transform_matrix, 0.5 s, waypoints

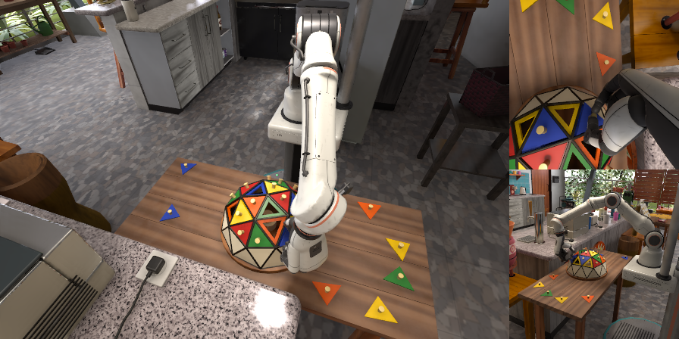R 614 118 127, -47 -55 -69, 42 54 -73, 1, tips 24 50 155, 26 80 157, 9 63 92, -15 59 82, -31 59 74. Base. Camera 1008 186 789, -65 -29 -70, -36 93 -4
matrix: -0.775 0.418 -0.475 0.614 0.632 0.544 -0.553 0.118 0.027 -0.728 -0.685 0.127; gripper: 0.001; thumb: 0.024 0.050 0.155; index: 0.026 0.080 0.157; middle: 0.009 0.063 0.092; ring: -0.015 0.059 0.082; little: -0.031 0.059 0.074
base: 0.000 0.000 0.000

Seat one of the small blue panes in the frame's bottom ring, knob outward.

matrix: -0.773 0.421 -0.474 0.608 0.633 0.545 -0.549 0.111 0.027 -0.725 -0.688 0.119; gripper: 0.000; thumb: 0.025 0.052 0.153; index: 0.027 0.077 0.155; middle: 0.009 0.062 0.092; ring: -0.015 0.060 0.082; little: -0.030 0.059 0.074
base: 0.001 0.000 0.000
